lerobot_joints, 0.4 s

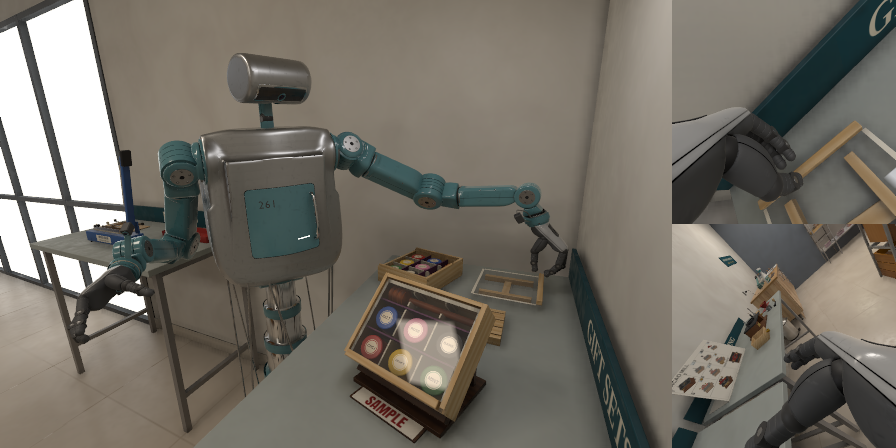R joints -34 3 34 142 32 -36 88, 349 -387 207, 90 40 -17, 35 -90 -27, 96, tips 15 -12 123, 21 106 124, 4 106 125. L joints 32 53 4 51 42 -71 1, 430 669 83, -20 -14 -97, -80 -54 25, 16, tips 15 -31 124, 21 -62 126, 4 -62 126. Torso joints 402. Base. Camera 1029 -245 499, -88 39 -26, 42 91 -5
{"right_j1.pos": -34.1, "right_j2.pos": 3.2, "right_j3.pos": 33.6, "right_j4.pos": 141.7, "right_j5.pos": 32.0, "right_j6.pos": -36.0, "right_j7.pos": 88.3, "right_grip.pos": 100, "right_thumb_x.pos": 15.0, "right_thumb_y.pos": -12.0, "right_thumb_z.pos": 123.1, "right_index_x.pos": 21.2, "right_index_y.pos": 105.6, "right_index_z.pos": 124.3, "right_middle_x.pos": 4.0, "right_middle_y.pos": 106.3, "right_middle_z.pos": 125.3, "left_j1.pos": 31.8, "left_j2.pos": 53.5, "left_j3.pos": 4.2, "left_j4.pos": 50.7, "left_j5.pos": 42.3, "left_j6.pos": -71.3, "left_j7.pos": 1.2, "left_grip.pos": 17, "left_thumb_x.pos": 15.3, "left_thumb_y.pos": -31.0, "left_thumb_z.pos": 124.1, "left_index_x.pos": 21.4, "left_index_y.pos": -62.1, "left_index_z.pos": 125.8, "left_middle_x.pos": 3.8, "left_middle_y.pos": -62.0, "left_middle_z.pos": 125.5, "t1.pos": 401.8, "forward.pos": 0.0, "left.pos": 0.0, "turn_left.pos": 0.0}

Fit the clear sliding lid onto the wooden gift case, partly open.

{"right_j1.pos": -34.1, "right_j2.pos": 3.3, "right_j3.pos": 33.6, "right_j4.pos": 141.7, "right_j5.pos": 32.0, "right_j6.pos": -36.0, "right_j7.pos": 88.3, "right_grip.pos": 100, "right_thumb_x.pos": 15.0, "right_thumb_y.pos": -12.0, "right_thumb_z.pos": 123.1, "right_index_x.pos": 21.2, "right_index_y.pos": 105.6, "right_index_z.pos": 124.3, "right_middle_x.pos": 4.0, "right_middle_y.pos": 106.3, "right_middle_z.pos": 125.3, "left_j1.pos": 35.9, "left_j2.pos": 51.8, "left_j3.pos": 1.9, "left_j4.pos": 44.3, "left_j5.pos": 41.0, "left_j6.pos": -68.6, "left_j7.pos": -1.7, "left_grip.pos": 17, "left_thumb_x.pos": 15.2, "left_thumb_y.pos": -31.1, "left_thumb_z.pos": 124.1, "left_index_x.pos": 21.4, "left_index_y.pos": -62.2, "left_index_z.pos": 125.8, "left_middle_x.pos": 3.8, "left_middle_y.pos": -62.0, "left_middle_z.pos": 125.5, "t1.pos": 401.8, "forward.pos": 0.1, "left.pos": -0.2, "turn_left.pos": 0.0}
